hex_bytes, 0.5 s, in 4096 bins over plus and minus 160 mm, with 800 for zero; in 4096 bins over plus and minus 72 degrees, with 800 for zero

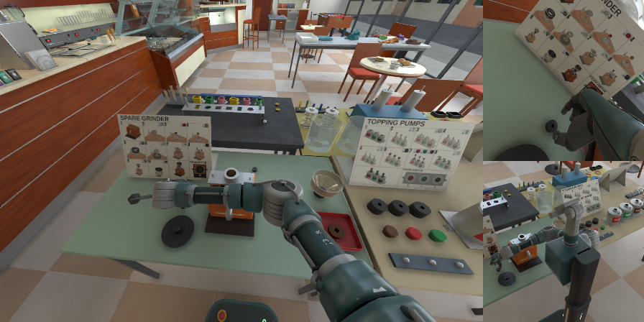R -248 590 348, -1 100 -1, -18 0 98, 22, tips 15 21 124, 15 72 125, 6 43 75, -10 40 66, -21 39 59. Base. Head 6 46. Camera 636, 0 72 69, 100 0 0

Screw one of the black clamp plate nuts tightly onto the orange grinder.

8297CE81A800800800C6B800800800800800800800800800800800800800800800800800800800800
